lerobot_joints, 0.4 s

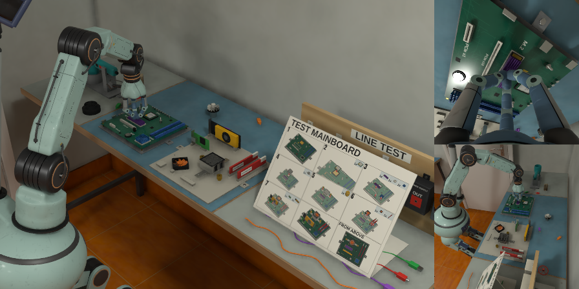R joints -26 21 91 -6 57 28, 463 219 37, 0 0 -100, 100 0 0, 0, tips 0 -6 146, 6 4 146, -6 4 146. Torso joints 110. Base. Camera -658 -1385 1148, 58 61 -54, 72 -69 0
{"j1.pos": -25.7, "j2.pos": 20.8, "j3.pos": 90.9, "j4.pos": -6.2, "j5.pos": 57.0, "j6.pos": 28.5, "grip.pos": 0, "thumb_x.pos": 0.0, "thumb_y.pos": -5.9, "thumb_z.pos": 146.1, "index_x.pos": 5.8, "index_y.pos": 3.9, "index_z.pos": 146.2, "middle_x.pos": -6.0, "middle_y.pos": 3.9, "middle_z.pos": 146.2, "t1.pos": 109.6, "forward.pos": 0.0, "left.pos": 0.0, "turn_left.pos": 0.0}

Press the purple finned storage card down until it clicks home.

{"j1.pos": -25.8, "j2.pos": 20.1, "j3.pos": 90.4, "j4.pos": -6.2, "j5.pos": 58.2, "j6.pos": 28.4, "grip.pos": 0, "thumb_x.pos": 0.0, "thumb_y.pos": 4.1, "thumb_z.pos": 141.6, "index_x.pos": -6.3, "index_y.pos": -4.2, "index_z.pos": 138.8, "middle_x.pos": 6.3, "middle_y.pos": -4.2, "middle_z.pos": 138.7, "t1.pos": 109.6, "forward.pos": 0.1, "left.pos": 0.0, "turn_left.pos": 0.0}
